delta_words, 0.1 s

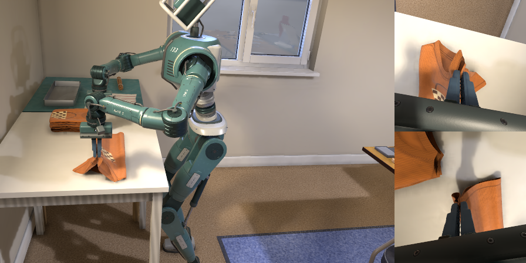R -407 638 1612, 0 100 0, 98 0 20, 4. L -325 638 1231, 0 100 1, -98 0 -19, 4. Base. Camera 1526, 3 39 92, 100 -8 0

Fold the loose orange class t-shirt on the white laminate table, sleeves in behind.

R right 11 up 13 away 2 tipaway 0 open 1 L right 12 up 13 away 1 tipaway 0 open 2 B500500500
